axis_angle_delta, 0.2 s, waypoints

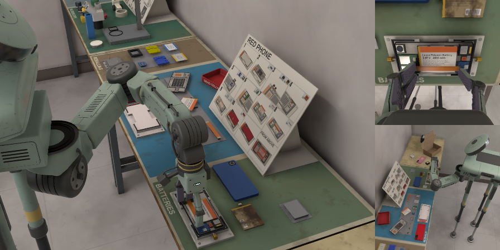R 544 -38 37, 0 0 -100, 17 -98 0, 93. Base. Camera 396 -901 889, 14 82 -56, 98 -18 -3

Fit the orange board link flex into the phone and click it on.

position: 0.0 0.0 -0.8
